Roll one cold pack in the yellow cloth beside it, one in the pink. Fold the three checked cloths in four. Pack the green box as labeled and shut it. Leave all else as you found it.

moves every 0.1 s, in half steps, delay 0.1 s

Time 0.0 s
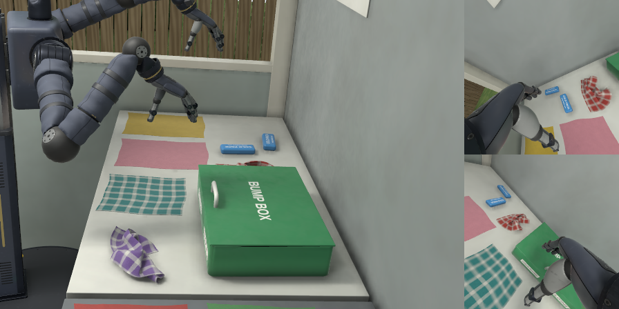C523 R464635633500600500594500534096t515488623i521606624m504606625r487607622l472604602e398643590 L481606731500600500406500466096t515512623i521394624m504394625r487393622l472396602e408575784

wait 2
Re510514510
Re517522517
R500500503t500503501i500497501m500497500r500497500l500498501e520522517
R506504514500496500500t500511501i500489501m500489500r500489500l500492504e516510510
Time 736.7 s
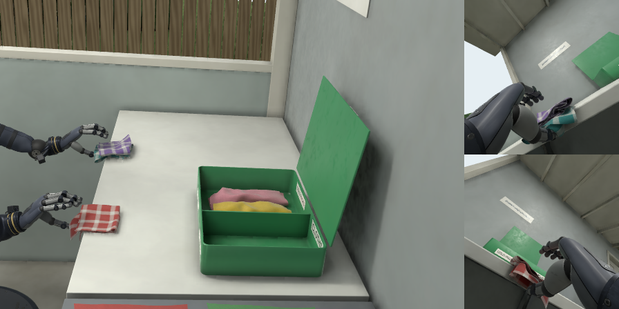C523 R401699601597524509524403502077t515500625i521592627m504593626r486593623l472594607e329662537 L394698722594533509467594497074t515499625i521411626m504409626r486410623l470410609e272670709

R497504500501500493500 L500504500500500492500
R497506500501500493500 L500504500500500492500
R499504499500500494500 L499502501501500493500
R499504499500500494500 L499502501500500494500
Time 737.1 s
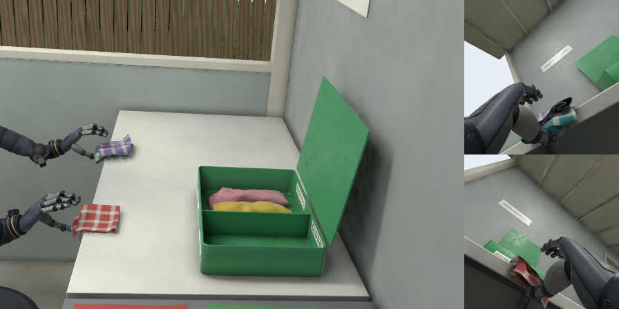C523 R401700601598519510519402501083t515498625i521596625m504596626r487597622l472597606e329663539 L395699722596528509472596497078t515499624i521407625m504407626r487407622l472405607e275671708

R497504500500500494500 L500502500500500494500
R499504501500500494500 L499502499500500492500
R500504500501500493500 L499502499500500492500
R499504499500500492500 L500502500501500493500
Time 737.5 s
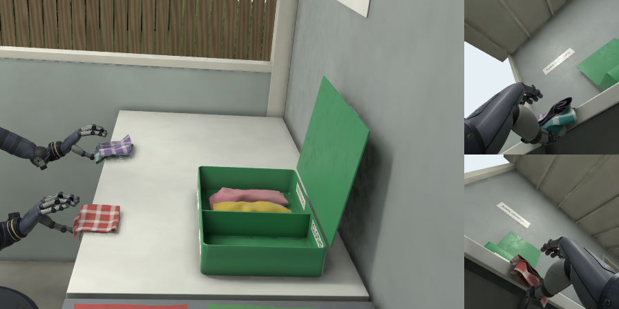C523 R401701601598515510515401501083t515498625i521596625m504596626r487597622l472597606e329664541 L394699722597523509477597498078t515499624i521407625m504407626r487407622l472405607e276672708

R497504500501500493500 L499504501501500493500
R497504500500500494500 L497504500500500492500
R497504500500500494500 L499504499500500492500
R497504500500502494500 L500502500500500494500
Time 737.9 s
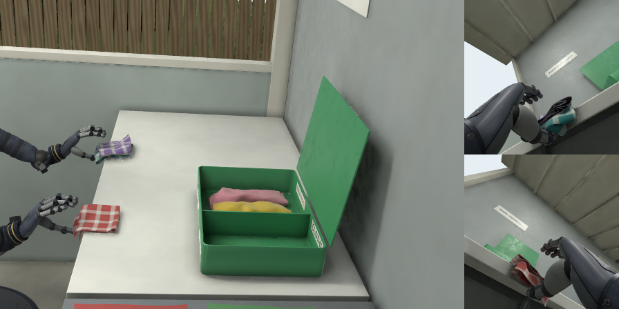C523 R400702601599510510510400501083t515498625i521596625m504596626r487597622l472597606e330666543 L394700722598517509483599498078t515500624i521407625m504407626r487407622l472405607e279673708

R500504500 L500502500500500497500
R500502500501500499500
R500504500
L501502501
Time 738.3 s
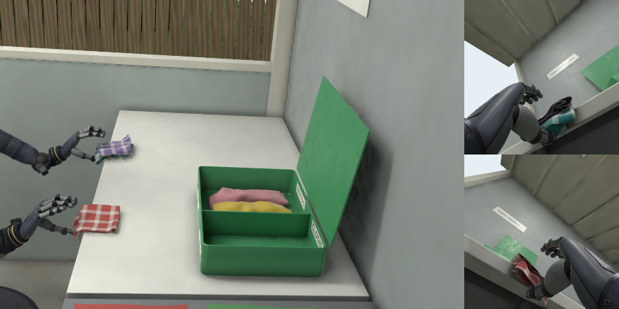C523 R400702601599507509507400500083t515498625i521596625m504596626r487597622l472597606e330666545 L394700722599514509486599498078t515500624i521407625m504407626r487407622l472405607e281673708

R500502500
R500502500 L503502500
R500504500
hold
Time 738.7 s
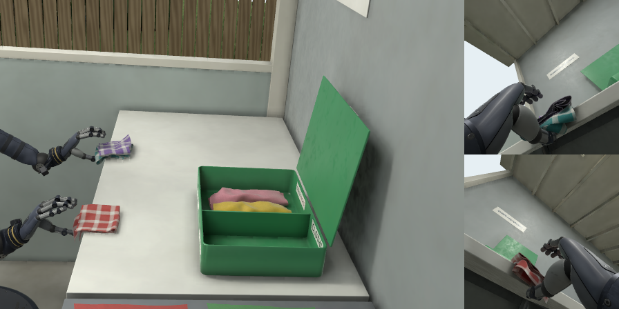C523 R400703601599507509507400500083t515498625i521596625m504596626r487597622l472597606e330667546 L394700722599514509486599498078t515500624i521407625m504407626r487407622l472405607e281673708

R501504499 L500504500
L500506500
R501502501 L500506500
R501502501 L500504500
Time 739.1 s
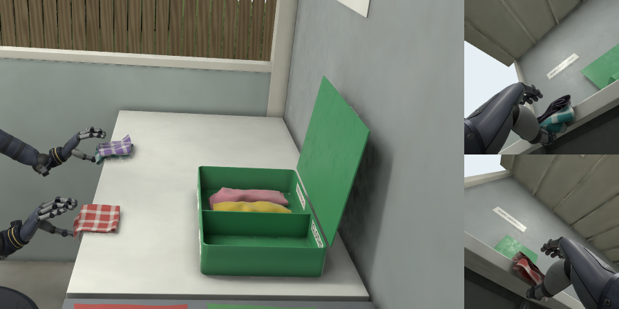C523 R400704600599507509507400500083t515498625i521596625m504596626r487597622l472597606e330667546 L394701722599514509486599498078t515500624i521407625m504407626r487407622l472405607e282673708

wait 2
L500500500
hold
Rt500503500i500495500m500496500r500497500l500497502 Lt500496500i500504500m500504500r500504500l500504501
R500502500500500497500t500511500i500487500m500488500r500489500l500489503 L497506500501500496500i500502500m500501499r500506500l500505502
